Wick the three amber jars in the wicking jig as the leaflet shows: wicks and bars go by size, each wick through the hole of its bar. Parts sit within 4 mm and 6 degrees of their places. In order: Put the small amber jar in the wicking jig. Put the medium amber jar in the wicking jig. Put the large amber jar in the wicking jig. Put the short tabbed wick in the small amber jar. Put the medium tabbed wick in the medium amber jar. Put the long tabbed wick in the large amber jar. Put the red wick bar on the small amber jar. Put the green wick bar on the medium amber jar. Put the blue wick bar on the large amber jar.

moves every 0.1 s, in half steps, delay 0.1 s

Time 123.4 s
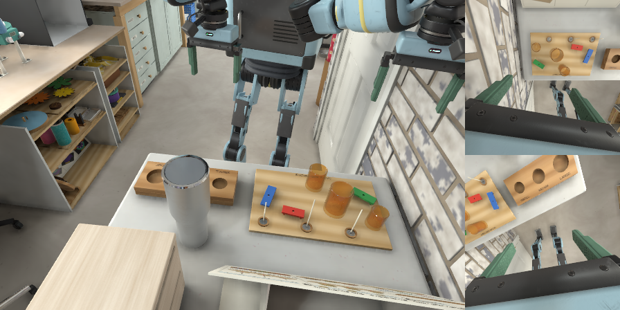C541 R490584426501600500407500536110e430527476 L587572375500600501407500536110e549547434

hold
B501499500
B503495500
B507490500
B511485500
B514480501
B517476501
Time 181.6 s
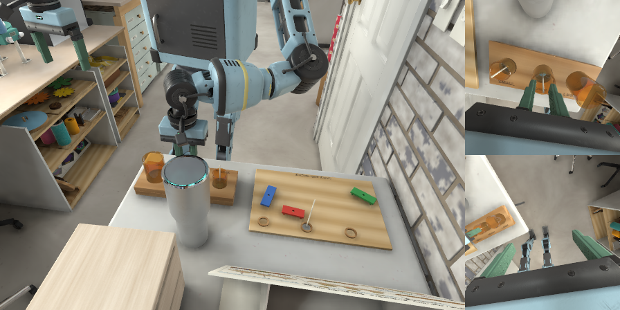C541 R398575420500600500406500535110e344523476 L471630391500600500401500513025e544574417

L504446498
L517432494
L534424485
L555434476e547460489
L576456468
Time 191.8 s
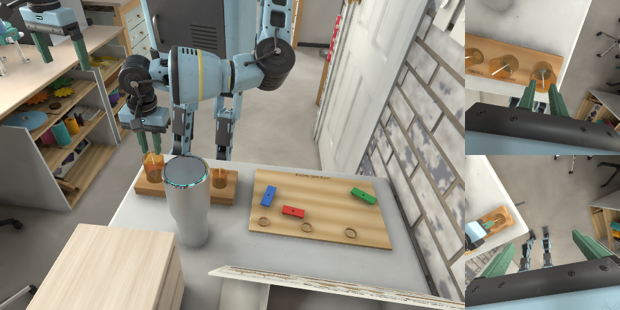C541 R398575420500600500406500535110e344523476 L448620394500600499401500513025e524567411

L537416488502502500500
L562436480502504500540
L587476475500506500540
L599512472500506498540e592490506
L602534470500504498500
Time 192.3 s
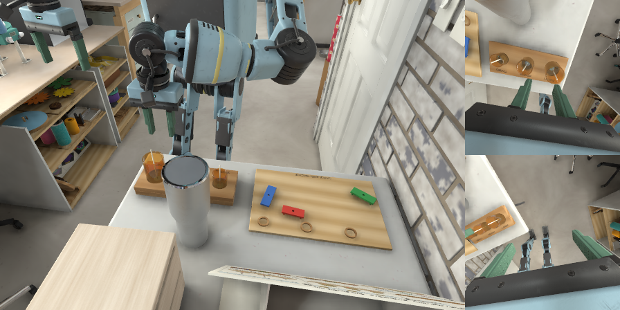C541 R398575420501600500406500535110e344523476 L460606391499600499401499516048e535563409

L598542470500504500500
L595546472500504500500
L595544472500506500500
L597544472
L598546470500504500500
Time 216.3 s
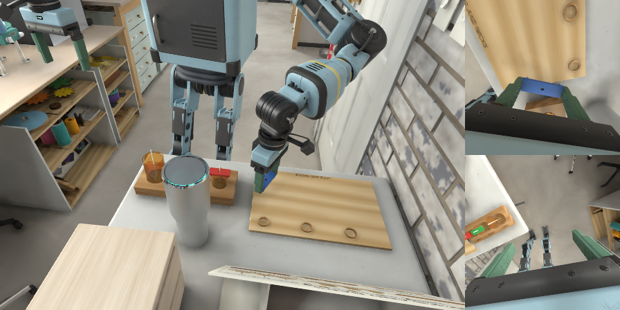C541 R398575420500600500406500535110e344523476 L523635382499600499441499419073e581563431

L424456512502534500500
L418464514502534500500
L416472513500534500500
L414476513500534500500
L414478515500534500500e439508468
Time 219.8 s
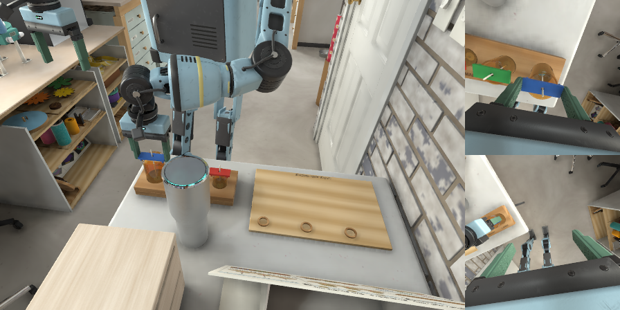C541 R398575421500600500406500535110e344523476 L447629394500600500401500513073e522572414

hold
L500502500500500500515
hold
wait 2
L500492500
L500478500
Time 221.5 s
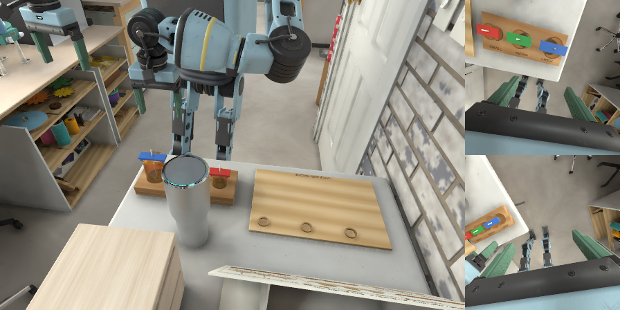C541 R398575420500600500406500535110e344523476 L454603411500600499401500512088e530561407

hold
hold
hold
hold
hold
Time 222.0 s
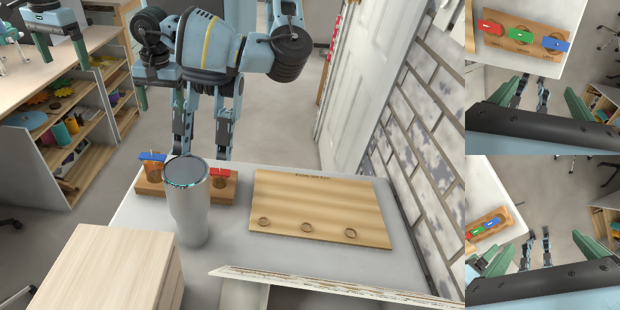C541 R398575420500600500406500535110e344523476 L455603413500600499401500512088e531561407

hold
hold
hold
hold
hold
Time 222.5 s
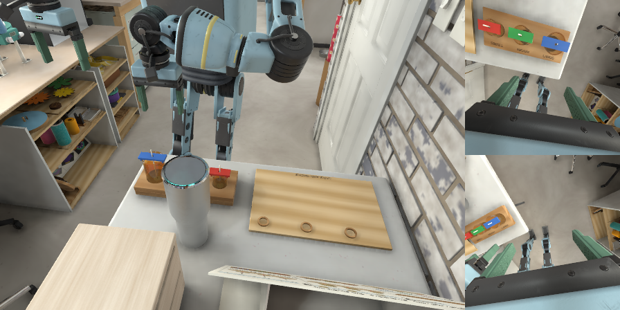C541 R398575420500600500406500535110e344523476 L454603413500600499401500513088e531561407

done
